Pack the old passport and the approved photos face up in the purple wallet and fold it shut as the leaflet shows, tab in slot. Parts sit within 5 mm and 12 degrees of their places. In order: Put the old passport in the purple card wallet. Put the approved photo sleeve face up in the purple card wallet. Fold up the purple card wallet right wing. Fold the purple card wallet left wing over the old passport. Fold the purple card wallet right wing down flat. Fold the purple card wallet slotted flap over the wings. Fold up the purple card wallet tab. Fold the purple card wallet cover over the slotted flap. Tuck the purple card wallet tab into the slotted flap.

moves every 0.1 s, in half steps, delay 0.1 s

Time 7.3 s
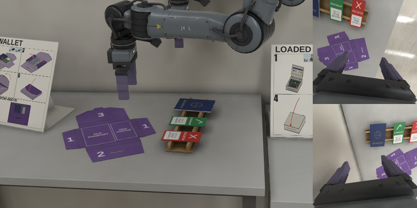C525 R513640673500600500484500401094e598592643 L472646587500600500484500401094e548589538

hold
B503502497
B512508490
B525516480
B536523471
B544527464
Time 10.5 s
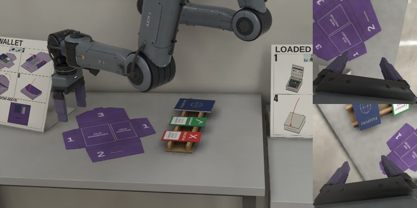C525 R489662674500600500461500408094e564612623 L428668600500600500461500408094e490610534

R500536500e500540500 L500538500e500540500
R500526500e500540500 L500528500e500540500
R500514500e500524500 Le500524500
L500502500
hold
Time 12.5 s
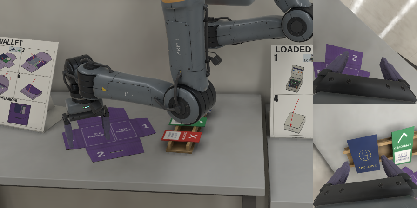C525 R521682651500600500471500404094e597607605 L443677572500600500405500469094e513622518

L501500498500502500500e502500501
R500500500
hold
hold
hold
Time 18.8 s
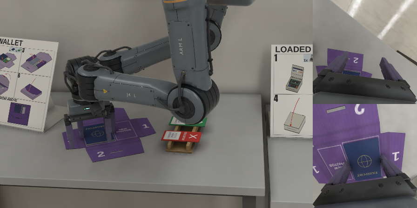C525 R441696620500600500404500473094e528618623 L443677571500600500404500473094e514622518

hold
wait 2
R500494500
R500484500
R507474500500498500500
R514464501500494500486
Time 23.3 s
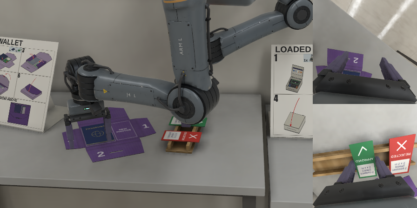C525 R514689621500600500479500402059e599609641 L443677571500600500404500473094e514622518

hold
R500500500500500500496
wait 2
R499494502500502500500
R494486501500504500500
R483480500500510500500
R469478502500518500500
R449478504500530500500
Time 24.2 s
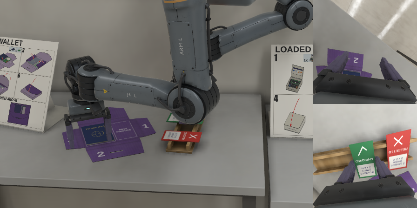C525 R512687621499600500475500403059e599610640 L444677571500600500404500473094e514622518

R432482507500542500500
R420490507500550500500
R411498508500554500500
R408504509500558500500
R410508507500558500500
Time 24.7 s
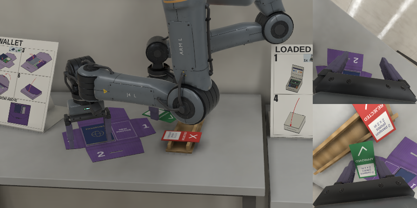C525 R493683623500600500438500421059e583618634 L443677571500600500404500473094e514622518

R415512506500554500500
R421514506502548501500
R431520506502540501500
R441526506500532500500
R455526504500524500500
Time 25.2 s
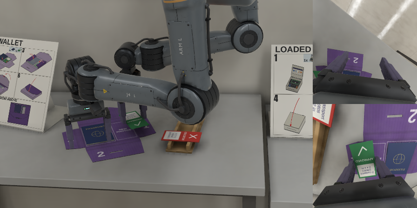C525 R471687625500600500409500459059e560623631 L443677571500600500404500473094e514622518

R468524503500516503500
R480520503500508503500
R489512502500504500500
R493504500
R497502500
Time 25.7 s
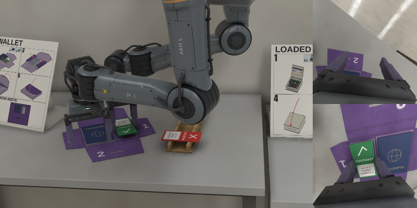C525 R462693625500600500404500473059e550622627 L443677571500600500404500473094e514622518

hold
hold
hold
R500502500499500502500
R500504503498500506500
R500506503498500509500
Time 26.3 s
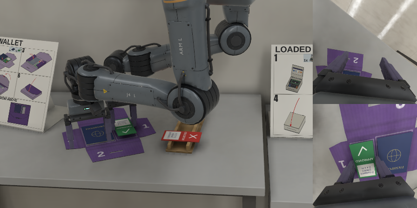C525 R462693626499600500404499473059e550622626 L443677571500600500404500473094e514622518

R502508501498500509500
R500506500498500506500
R500504500499500504510
R500502500500500503503
hold
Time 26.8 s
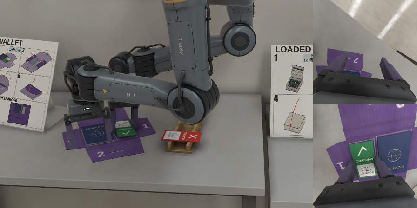C525 R462695626493600498404493473059e554622623 L443677571500600500404500473094e514622518

hold
hold
hold
hold
hold
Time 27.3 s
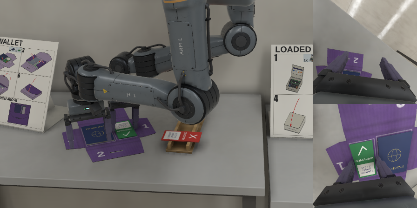C525 R462695626493600498404492473062e554622623 L443677571500600500404500473094e514622518

hold
R497500500
R496500499
hold
R498492499
R503482500 L500500503
R506468502 L503506512
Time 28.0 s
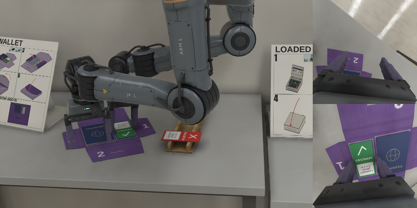C525 R462694626493600498404492473062e554622623 L443677571500600500404500473094e514622518

R513460502498500499460 L506512525
R518472506500500497460 L510520543
R524490508501500496460 L516526559
R536496509502500491500 L518530566
R550496513504500488460 L518532569
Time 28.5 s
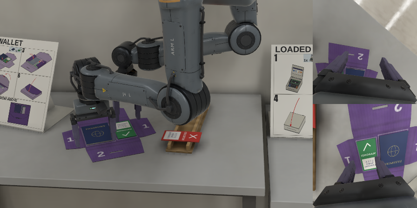C525 R467687627495600499404495473051e558623626 L446682582500600500404500473094e509623518

R561498518504500488460 L518532569
R567500520504500488471 L516532565
R565506516503500490500 L514536551
R554514515500500493500 L509538534
R538522509501500496500 L505534516
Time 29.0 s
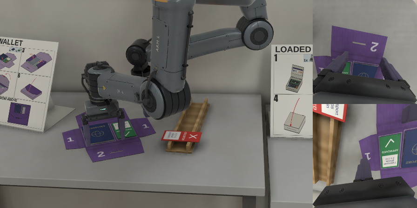C525 R483687632505600502404505473000e568622634 L451692599500600500404500473094e498622524

R525526504 L501528506
R513526502 L500520500
R506524502 L500512500
R500518503
R499510502
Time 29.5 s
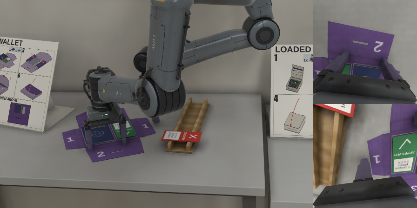C525 R488694633506600502404507473000e572621631 L451696600500600500404500473094e495621525

R500504500
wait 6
R500498503
hold
R500500503
hold
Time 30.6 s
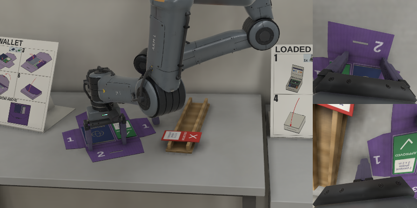C525 R488695633506600502404507473000e572621631 L451696600500600500404500473094e495622525

hold
R497506500
R493510500
R491506498
R488502499
R491496498
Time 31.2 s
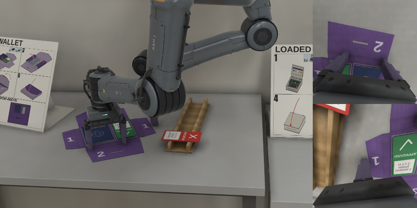C525 R487696633507600502404507473000e570621630 L451696600500600500404500473094e495622525

R496490499
R504490501
R509498502
R508506503
R502510501
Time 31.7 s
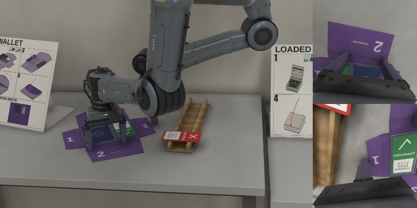C525 R487695633506600502404507473000e571621631 L451696600500600500404500473094e495622525

R494506498
R491500498
R493494500
R496486499
R493478500
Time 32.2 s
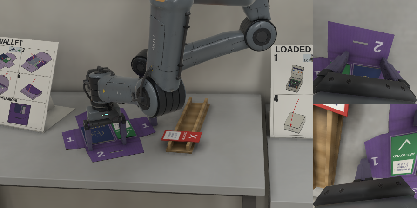C525 R486695633507600502404507473000e570621630 L451696600500600500404500473094e495622525

R488472499499500502500
R485474496496500509500
R484482495496500519500
R478494493494500525500
R468506489492500527500
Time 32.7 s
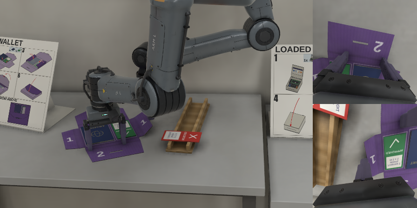C525 R484690632500600500404500473000e572621629 L451696600500600500404500473094e495622525

R464516488491500528500e503488412
R469524492492500527500e497486418
R484518495e494490448
R492506497e496496482
R490496497500500503500e496500499
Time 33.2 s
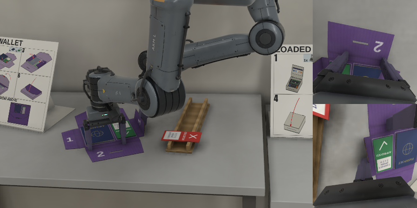C525 R477694630479598494406478474000e573618609 L451696600500600500404500473094e495622525

R490492497
R488490496
R484490495
R482494494
R482498494
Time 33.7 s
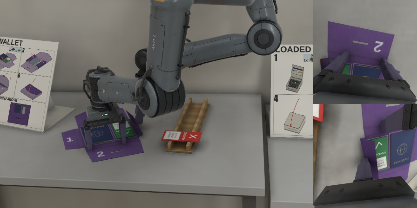C525 R474692629478597494406478474000e571619610 L451696600500600500404500473094e495621525

R480500493500500493500
R484500495504500485500
R497492500505500486500
R511484506503500490500
R521476506502500491500
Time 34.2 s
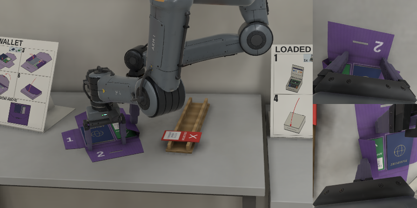C525 R471690628487599496405486473000e566621618 L451696600500600500404500473094e495621525

R525472506503500492500 L502510497
R524476508503500492500 L502504497
R520478507502500491540 L502494497
R519480504502500491540 L498474496
R516482505502500494540 L490460497500500500460
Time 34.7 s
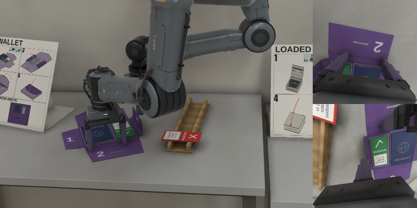C525 R476684630494600499404494473000e568622627 L451695600500600500404500473094e496622525

R500488513501500496540 L484470501500500500460
R481496518500500497540 L476486505499500502460
R463500530500500497540 L457490508498500503500
R452500541500500497540 L440490510499500504460
R445498546501500498540 L425488514499500504460
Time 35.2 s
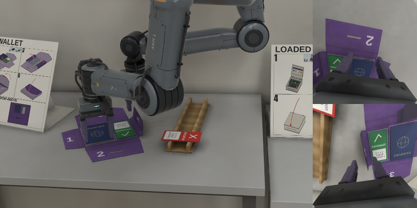C525 R474682634498600499404497473045e564622630 L445689600499600499404499473068e494621527

R446500545502500497535 L416486512498500506460
R446506539 L417486510498500506460
R446514529 L421492506499500504460
R446528512 L434502501500500503460
R447538500 L450512497
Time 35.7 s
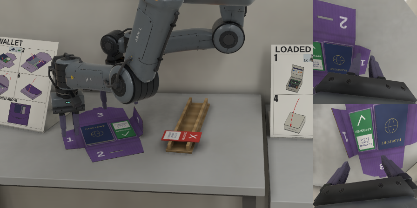C525 R459683645500600500404500473094e547622631 L423686603494600498404494473027e480617535

R458542493500500500500 L465522496
R471544496 L478528496
R486540499 L490530497
R496532499 L498528499
R500522500 L501520498
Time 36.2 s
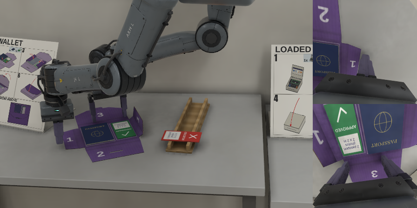C525 R449694645500600500404500473094e535620629 L414692603494600498404494473000e473613538

R500512500 L500512500
R501510498 L499506502
L500502500
hold
L500500497499500502500
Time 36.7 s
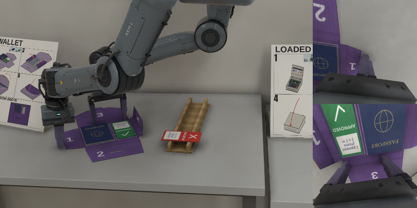C525 R449696645500600500404500473094e534620628 L414695603494600498404494473000e472612538

hold
hold
L501506498
L502512497
L506508499
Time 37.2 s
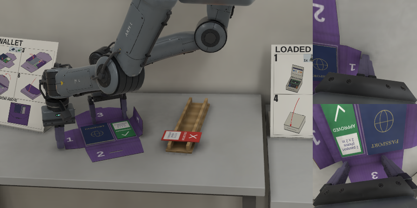C525 R449696645500600500404500473094e534620628 L414696603493600498404493473000e472612538

L509502502
L510498503
R503510500 L507492500
L498492499
L494500498
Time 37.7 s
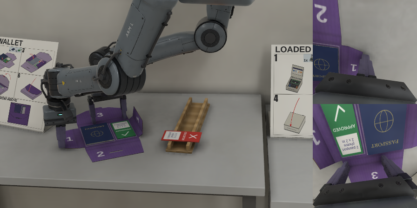C525 R448696645500600500404500473094e534620628 L415696603493600498404492473000e473613537

L494506498
L498508499
L506506502
L510500503
L510496503
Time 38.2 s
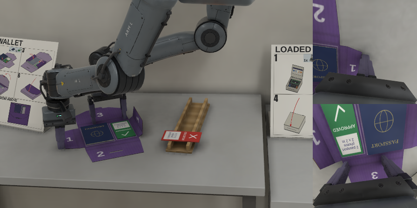C525 R448696645500600500404500473094e534620628 L415696603493600498404493473000e472612538

L507488500
L509480502
L513474502501500496500
L515478504503500490500
L516486505506500482500
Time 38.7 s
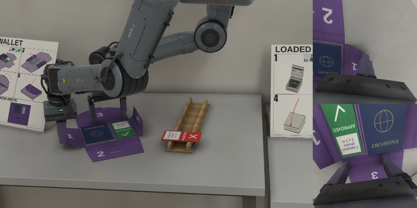C525 R448696645500600500404500473094e534620628 L416691603494600498404494473000e474614537

L525498506508500476500
L533508510508500473500
L537520510506500472500
L534526508506500475500
L522516504505500484500
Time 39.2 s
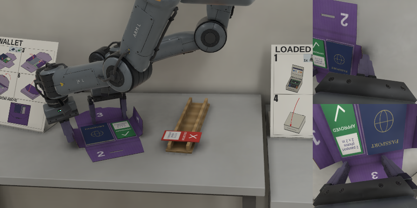C525 R448696645500600500404500473094e534620628 L423693605517598505405518473000e476612544

L512506501
L512500501
L516494502
L519492504
L524494505
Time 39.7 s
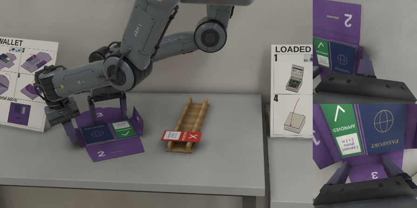C525 R448696645500600500404500472094e534620628 L425693606521598506406522473000e477612546

L527498508
L528504509
L527510508501502498500
L527514508500502500500
L513508502498500506500
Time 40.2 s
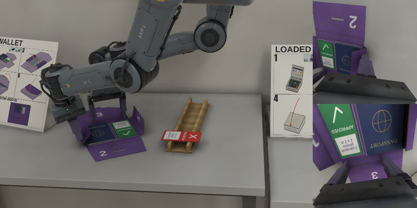C525 R448696645500600500404500473094e534620629 L429692607521598506406521473000e481613546

L507504500500500507500
L507506500499500504500
L507506500
hold
hold
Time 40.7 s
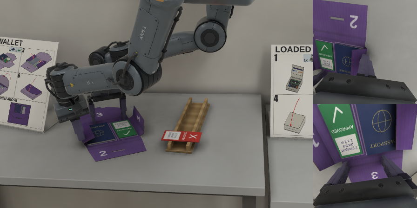C525 R448696645500600500404500473094e534620629 L431692607516599505405517473000e482615544

L507506500500500497500
R505512496 L507504500502496494500
R505514496 L507504500504492488500
L510504500504494488500
L512504501503498490500
